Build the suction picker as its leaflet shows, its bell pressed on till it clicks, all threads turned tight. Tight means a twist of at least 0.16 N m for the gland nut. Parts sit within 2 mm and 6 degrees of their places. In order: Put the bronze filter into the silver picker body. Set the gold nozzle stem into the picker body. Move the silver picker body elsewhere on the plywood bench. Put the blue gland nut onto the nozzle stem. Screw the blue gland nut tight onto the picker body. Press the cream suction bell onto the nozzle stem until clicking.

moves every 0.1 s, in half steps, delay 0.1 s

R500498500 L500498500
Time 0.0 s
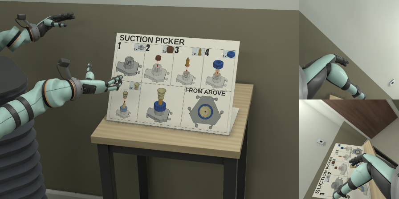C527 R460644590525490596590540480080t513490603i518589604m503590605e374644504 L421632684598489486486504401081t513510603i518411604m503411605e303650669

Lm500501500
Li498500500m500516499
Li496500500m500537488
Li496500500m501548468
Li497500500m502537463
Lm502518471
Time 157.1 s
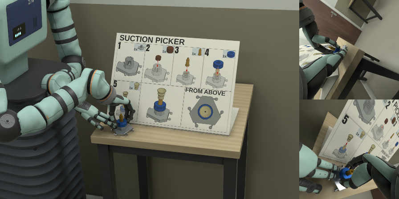C527 R468694604500600500580500560029t513519604i520561605m505561605e395658542 L445707616518597518407511535026t547413563i522379581m503371586e420677690

R502500498500496500500t502525491i499488497m500489496
R502498500500482500500t503526491i499485496m500486495 Lm502517514
R502498500500468500500
R502500500500462502500
R502500500500458502500t501525491m500487496
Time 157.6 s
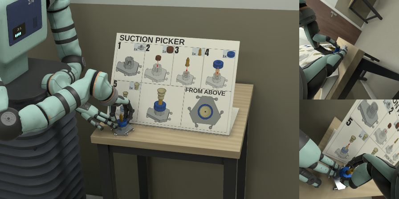C527 R468694604501600500569500572026t515522604i520561605m505559604e397656540 L445707616518597518407511535025t547413563i522379581m503372586e420677690

R500498500500458500500
R500498500500460500500 Lm503517514
R500500500500460502500
R500500500500462502500t497524491
R500498498500474500500
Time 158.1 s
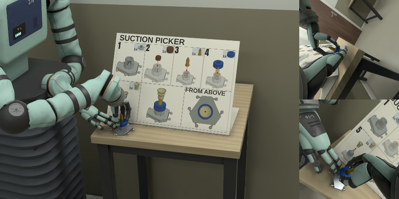C527 R468694604500600500537500593025t517522604i521560605m504559605e403650538 L445707616519597518407511535025t547413563i522379581m503372586e420677690

hold
Lm503517515
hold
R500500500500494502500t498523492i497486497m500488496
R500500500500464502500t498520493i497488497m501489496 Lm504516514
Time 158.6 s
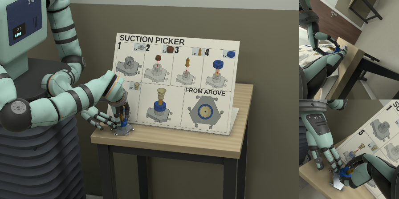C527 R468694604501600500529499596025t515522604i521560605m505560605e405649538 L445707616519597518407511535025t547413563i523379581m503372586e420677690

R500500498500432500500t498518494m501490496e541484524
R502500498500420500500t499517495i498489498m501491497
R502500500498418502500t500516496i499490498
R502500500498416500500t501515496
R502500498500422500500t501510498i499495499m500494499
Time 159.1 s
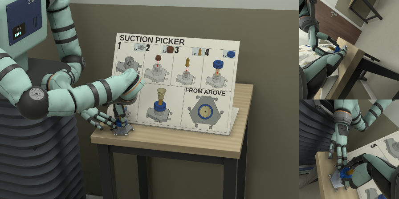C527 R468694604500600500464500593026t511521604i520560605m505560605e416644545 L445707616519597518407511535025t547413563i523379581m504372586e420677690

R502500498500454502500t501504499i499499499m500498499
R502500500498486500500t501500500i500501500m500501500
R500500498498498500500t500499500i500502500m500502500
Rt500499500i500502500m500502500
R502500500t500499500i500503500m500502500 Lm503515513
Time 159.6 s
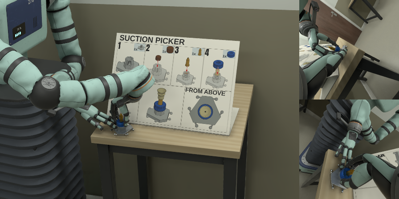C527 R468694604500600500438500579030t511519604i520561605m505562605e423640551 L445707616519597518407511535025t547413563i523379581m504372586e420677690

Rt500494500i500505500m500506500
Rt501493500i500503500m501505500
Rm501502500
Rt501498500 Li505529520
R502498500500508500500i500502500
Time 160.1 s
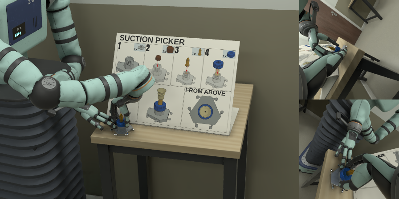C527 R468694604500600500438500579041t512512604i520564605m505567605e424640552 L445707616519597518407511535025t547413563i523379581m504371586e420677690

R502498500500546500500
R502500500500588500500i499502500
R502500500500604500500 Li504529520
R502500502502608500500i500503501e427536452
R502498502502608498500
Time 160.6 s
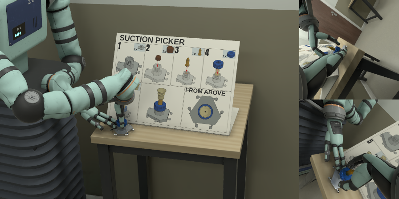C527 R468694604500600499500501600041t512513604i519566605m506566605e414645542 L445707616519597518407511535025t547413563i523379581m504371586e420677690

R502498500502608498500i500499500e435536478
R502498500502608498500i500499500
R502498500502600498500e448554525 Lm503514513
R504498500500562498500
R504498500500522498500
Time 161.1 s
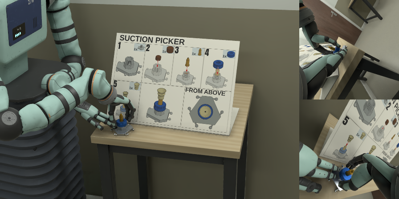C527 R468693604500600501582500558041t512513604i520566606m506566605e397656540 L445707616518597518407511535026t547413563i523379581m504371586e420677690

hold
Rt500503500i500497500m500497500
Rt500508500i500494500m500492500
Rt500510500m500490500
Rt500504500i500494500m500495500 Li504529520
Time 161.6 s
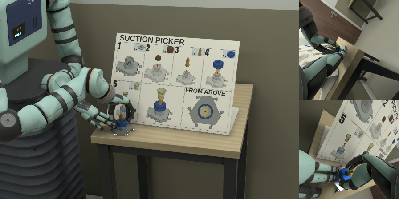C527 R468693604501600500584499554033t512517604i520562606m506562605e396658541 L445707616518597518407511535026t547413563i523379581m504371586e420677690

Rt500499500i500494500m499500500 Lm503515513
Rt501505499i500497499m500497499
Rt501513497i499495498m500493497
Rm500494498
R502500500500492500500i499495499m500494498 Lm503514512
R502500500500454502500
R502500500498414502500
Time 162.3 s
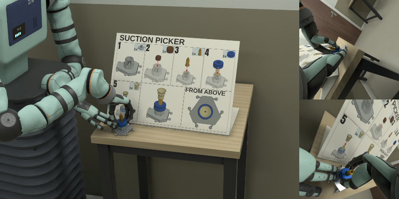C527 R468693604501600500580499561027t512519604i520559605m505559605e396657541 L445707616518597518407511535025t547413563i523379581m504371586e420677690

R502500500500396502500t502512497i500494499m500493498e555448485
R502500500502392502500t502514497i500493499 Lm503515513
R502500500502392500500t501515496i499492498m500492497
R502500500500392500500t501516496
R502500500500392502500i499492498
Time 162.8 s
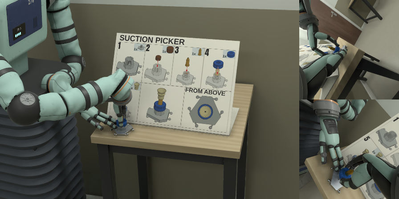C527 R468693604501600500493500600027t513519604i520559605m506559605e411645539 L445707616519597518407511535025t547413563i523379581m504372586e420677690

R502498500500400502500t501512498i500494499m500494499
R502498500500438500500t500504500i500498500m500498500
Rt500499500i500501500m500501500
Ri500501500m500501500
Rt500499500i500502500m500502500
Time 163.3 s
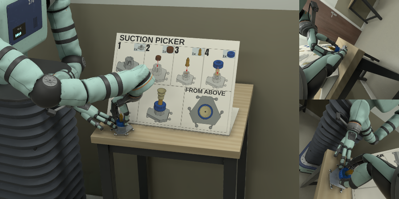C527 R468693604500600501438500579029t513518605i520560605m506560605e424639551 L445707616519597518407511536025t547413563i523379581m504372586e420677690

Rt500498500i500503500m500503500 Lm503515514
Rt500496500i500505500m500505500 Li504529520
R502500500t500496500i500504500
Lm503515513
hold
R502500500500508502500
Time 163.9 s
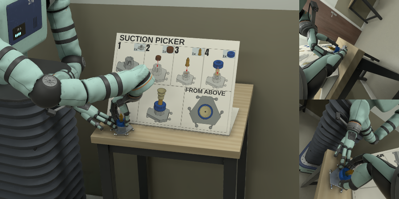C527 R468693604500600500439500579039t513513605i520565605m506565605e424639551 L445707616519597518407511535025t547413563i523379581m504371586e420677690

R502500500500546502500
R502500500500586500500i500502500 Lm503514513
R500500498500604498500e429534442
R500500498500608500500i500503500
R502500500500608500500i500501500
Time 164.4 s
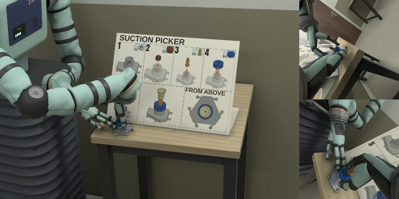C527 R468693604500600499489501599040t513513605i520566605m506565605e414643541 L445707616519597518407511535026t547413563i522379581m503371586e420677690

R502500500502608498500i500499500e439534476
R502498502502606498500i500499500
R502498500502600498500e451556523
R504498500500564498500
R504498500500522498500
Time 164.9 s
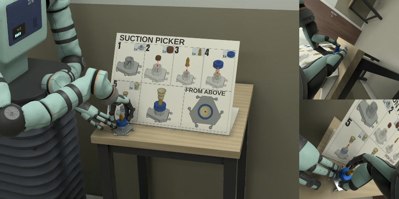C527 R468693604500600500579500562040t513513605i520566605m506565605e399653538 L445707616518597518407511535026t547413563i522379581m503371586e420677690

R502500500
Rt500503500i500497500m500497500
Rt500509500i500492500m500495500 Lm503514513
Rt500510500i500490500m500495500
Rt500505500i500495500m500495500
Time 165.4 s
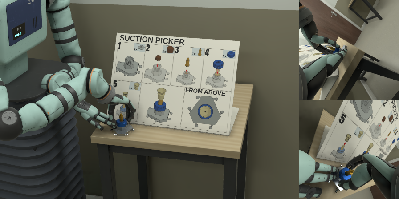C527 R468693604501600500584499554035t513515605i520563605m506563605e397656539 L445707616518597518407511535026t547413563i522379581m503371586e420677690

Rt500499500i500501500m500495500 Lm504514512
Rt500504499i499497499m500498499
Rt501511497i499493498m500496498
Rt501514497
R502500500500492500500
R502500500500454502500t501512498m499496499 Lm503514513
R502500500498412502500
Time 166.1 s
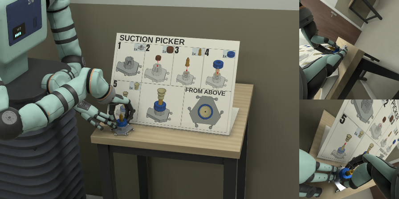C527 R468693604501600500583499556028t513519604i520559605m506560605e397655539 L445707616518597518407511535025t547413563i522379581m504371586e420677690

R504500500500396500500i499493499m500495499e555446487
R504500498502394502500t501514497i499492499m500494499
R504500500500392502500t501515496i499491498m500493498
R504500500500392500500t501516496i499490498e565478552 Lm504514512
R502500500502392502500
